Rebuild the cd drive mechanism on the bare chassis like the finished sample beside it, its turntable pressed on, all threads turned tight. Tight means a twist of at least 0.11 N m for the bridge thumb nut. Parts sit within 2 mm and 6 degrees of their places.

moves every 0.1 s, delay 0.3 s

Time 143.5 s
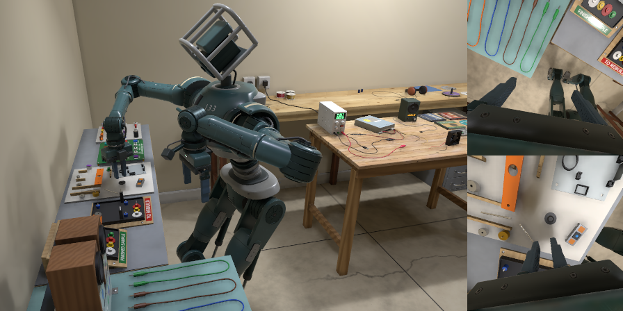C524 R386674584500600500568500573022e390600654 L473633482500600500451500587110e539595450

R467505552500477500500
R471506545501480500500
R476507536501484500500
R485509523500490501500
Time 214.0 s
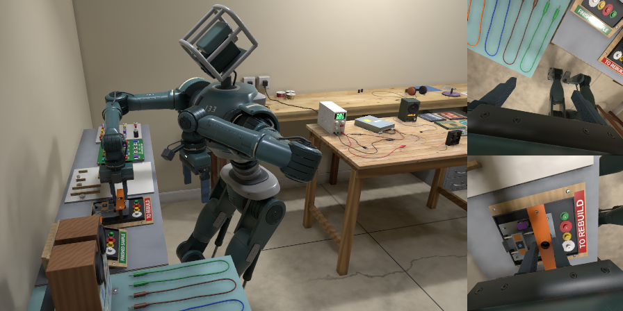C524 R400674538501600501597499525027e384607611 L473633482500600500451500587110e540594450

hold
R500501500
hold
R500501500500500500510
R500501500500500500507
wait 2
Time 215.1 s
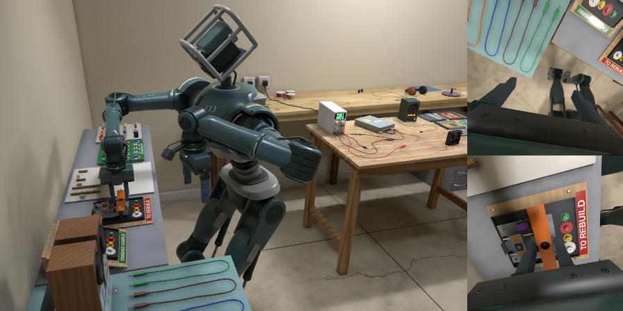C524 R400676539501600501597499525034e384608610 L473633482500600500451500587110e540594450

R469493516500497500496e498492519
R458499522500496500500
R451504525500495499500
R450509527500494499500
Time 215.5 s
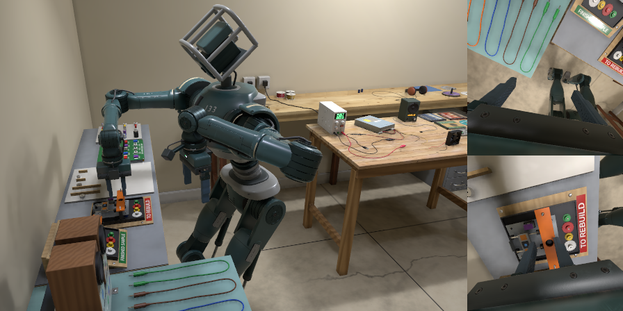C524 R396670541501600501596499526034e384605614 L473633482500600500451500587110e540594450

R451512526500495500500
R452513525500495501500
R457513523500495500500
R466514518500496500500
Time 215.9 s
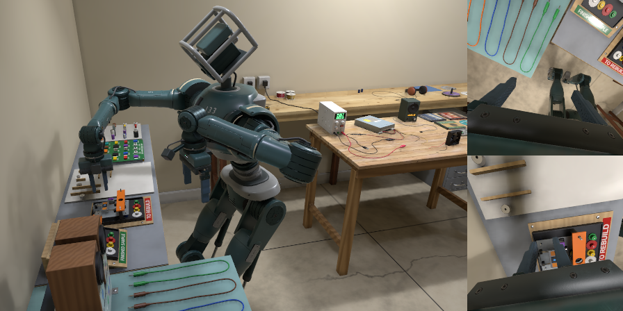C524 R376672551502600500594498533030e383605624 L473633482500600500451500587110e539595450

R478513512
R489512506500499501500
R496509502
R499505500
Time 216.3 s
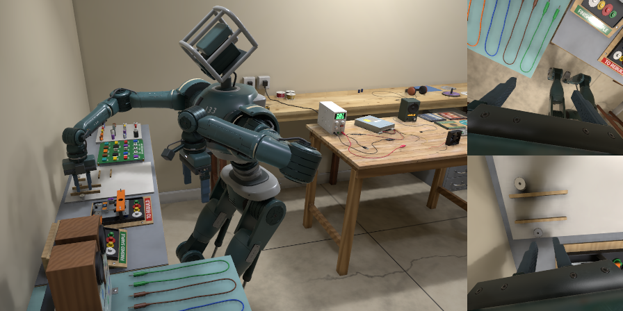C524 R358678561502600500592498540030e384609629 L473633482500600500451500587110e539595450

hold
R501500499
hold
hold
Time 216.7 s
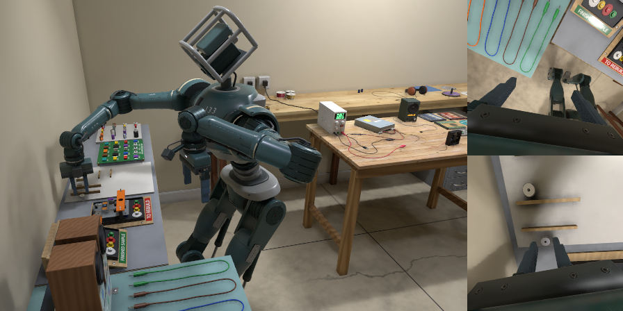C524 R355682562501600500591499541030e384611629 L473633482500600500451500587110e539595450

R500500500
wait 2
R500505500
R501509501
R501510501
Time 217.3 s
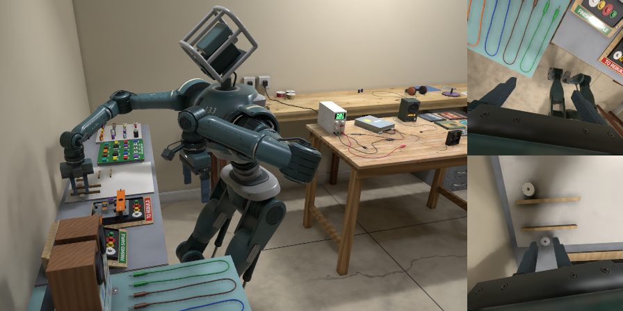C524 R355682562501600500591499541030e384611629 L473633482500600500451500587110e539595450

R500509501
R500506500
R500503500
hold
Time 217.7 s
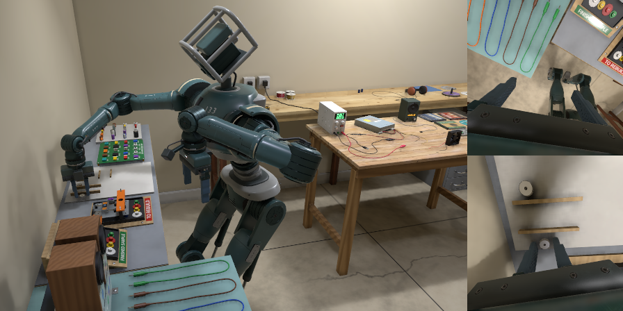C524 R355685562501600500591499540030e384612629 L473633482500600500451500587110e539595450

hold
R500500500500500500484
hold
hold
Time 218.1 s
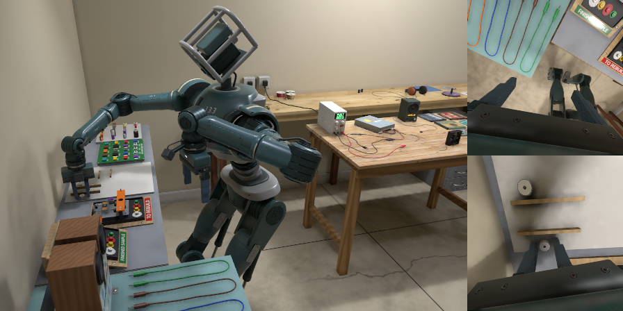C524 R355686562501600500591499540030e384613629 L473633482500600500451500587110e539595450

hold
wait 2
R502492498500497500500
R505485495500491500500
R513484489500480500500
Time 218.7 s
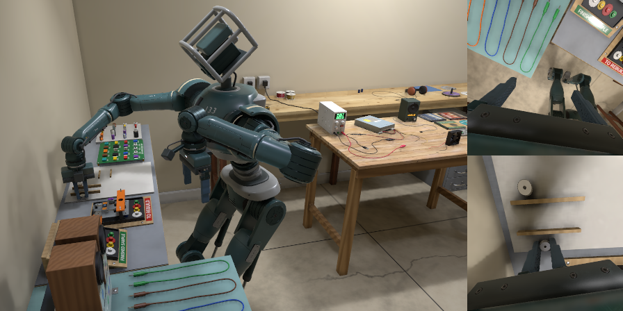C524 R355687562501600500591499540019e384613629 L473633482500600500451500587110e539595450

R520487484500470500500
R523490481500464500500e499492488
R524491481500463500500
R524492481500464500500
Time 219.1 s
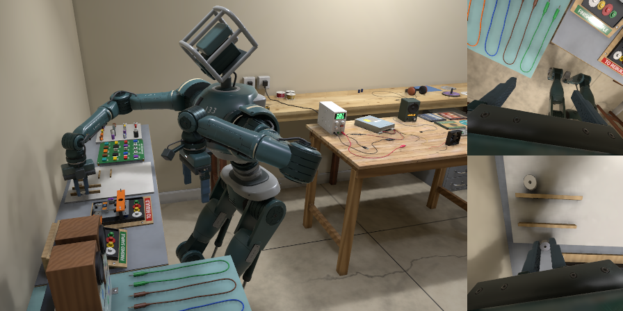C524 R358682560501600500584499554019e384611628 L473633482500600500451500587110e539595450

R524493481500464500500
R524492481500464500500
R524491481500464499500
R523491481500463499500
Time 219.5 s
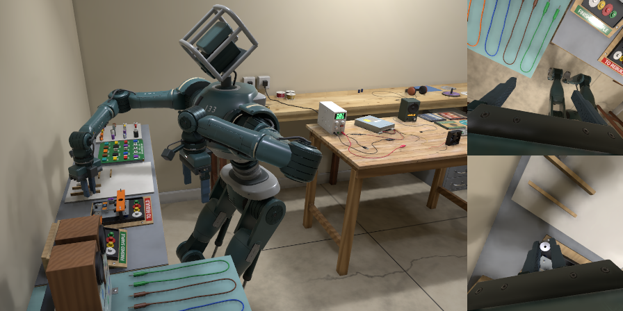C524 R368678552500600500544500590019e383608624 L473633482500600500451500587110e540594450

R523492481500463500500
R524493481500464500500
R524493481500464500500
R523492481500463499500
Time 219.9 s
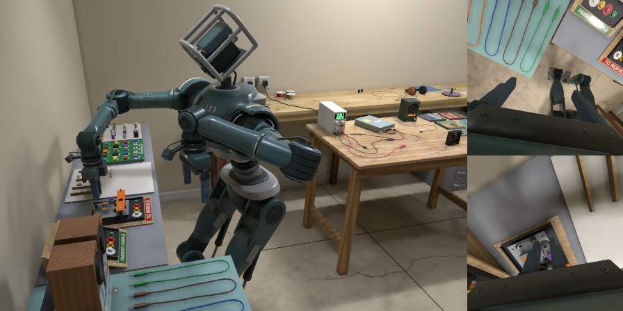C524 R379674544501600500489500599019e384607617 L473633482500600500451500587110e540594450

R523492481500463499500
R524493481500464500500
R524493481500464500500
R523494481500464500500e506495480
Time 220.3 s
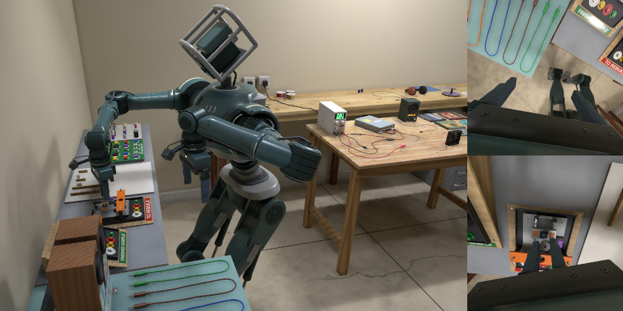C524 R389671535501600500438500579019e385606609 L473633482500600500451500587110e540594450

R521496483500466500500e506495481
R515501488500476500500
R509506493500487499500
R504506497500494499500
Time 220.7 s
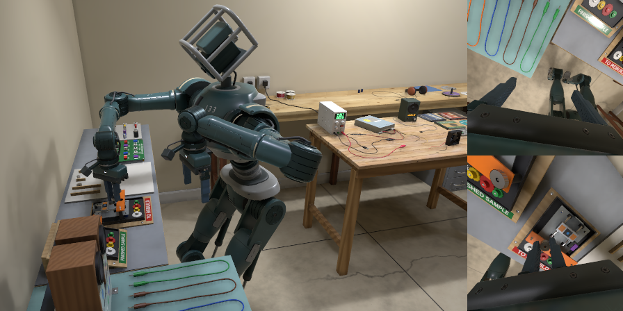C524 R399668527501600500406501535019e387604600 L473633482500600500451500587110e540594450

R501503499500498500500
hold
hold
hold
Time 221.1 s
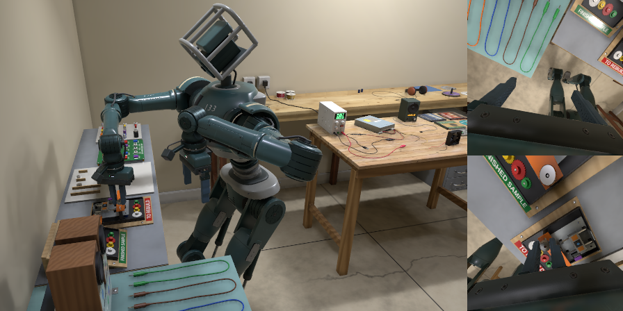C524 R404669523502600501401502510019e388605596 L473633482500600500451500587110e540594450

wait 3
R499501500
R499502500
R500504500
R500504500
R500504500
